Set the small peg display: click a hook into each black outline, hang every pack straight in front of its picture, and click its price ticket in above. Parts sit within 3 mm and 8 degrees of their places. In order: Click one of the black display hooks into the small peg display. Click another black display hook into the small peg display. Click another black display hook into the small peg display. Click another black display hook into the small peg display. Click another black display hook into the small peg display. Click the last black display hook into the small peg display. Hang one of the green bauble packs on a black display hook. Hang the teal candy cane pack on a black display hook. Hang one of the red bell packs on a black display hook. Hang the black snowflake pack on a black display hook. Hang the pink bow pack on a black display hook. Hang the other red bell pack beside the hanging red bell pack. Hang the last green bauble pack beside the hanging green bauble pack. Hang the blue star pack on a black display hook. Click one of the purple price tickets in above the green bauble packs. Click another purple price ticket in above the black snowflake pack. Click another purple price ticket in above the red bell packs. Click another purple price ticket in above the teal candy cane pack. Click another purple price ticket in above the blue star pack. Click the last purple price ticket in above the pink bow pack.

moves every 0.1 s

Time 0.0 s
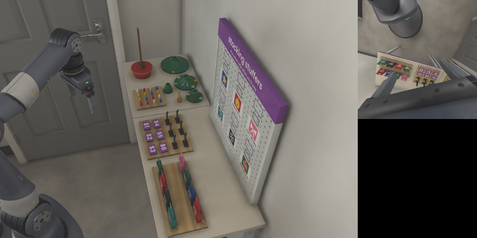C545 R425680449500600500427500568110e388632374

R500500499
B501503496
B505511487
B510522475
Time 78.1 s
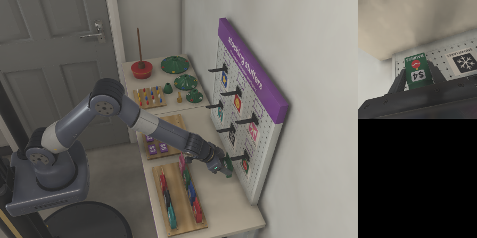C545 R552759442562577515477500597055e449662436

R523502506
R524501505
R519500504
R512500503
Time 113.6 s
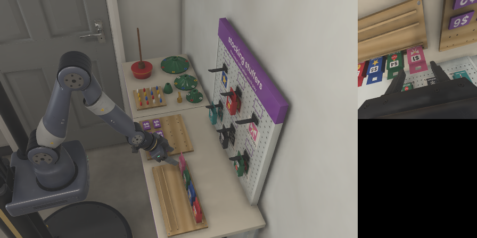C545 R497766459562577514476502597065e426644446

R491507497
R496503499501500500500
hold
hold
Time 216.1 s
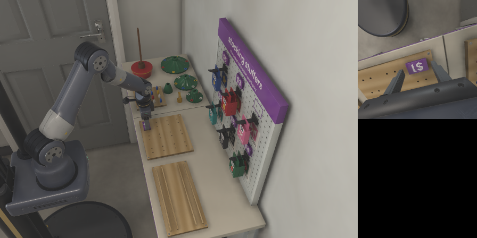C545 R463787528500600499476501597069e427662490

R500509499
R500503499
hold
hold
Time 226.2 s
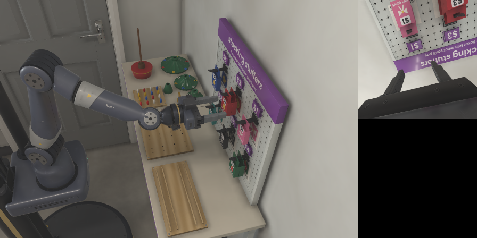C545 R538674438597500524476501597069e406635435

hold
hold
hold
hold
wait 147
done
